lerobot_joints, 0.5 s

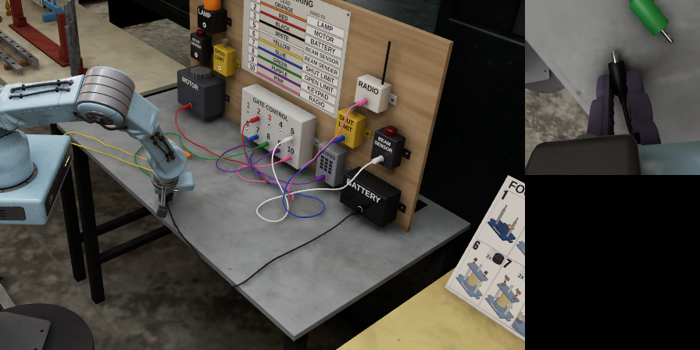R joints 36 64 43 122 -51 24 -75, 453 59 15, -12 42 -90, 97 25 -1, 12. Torso joints 578. Base. Camera 623 -1336 1004, 6 84 -55, 100 -4 5
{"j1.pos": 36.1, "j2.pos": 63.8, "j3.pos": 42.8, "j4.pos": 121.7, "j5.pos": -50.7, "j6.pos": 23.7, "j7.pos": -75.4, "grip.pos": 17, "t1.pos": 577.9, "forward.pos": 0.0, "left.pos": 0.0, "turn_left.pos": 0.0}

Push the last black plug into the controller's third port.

{"j1.pos": 37.1, "j2.pos": 61.7, "j3.pos": 46.2, "j4.pos": 121.4, "j5.pos": -48.6, "j6.pos": 26.7, "j7.pos": -75.7, "grip.pos": 0, "t1.pos": 578.0, "forward.pos": 0.1, "left.pos": -0.1, "turn_left.pos": 0.0}
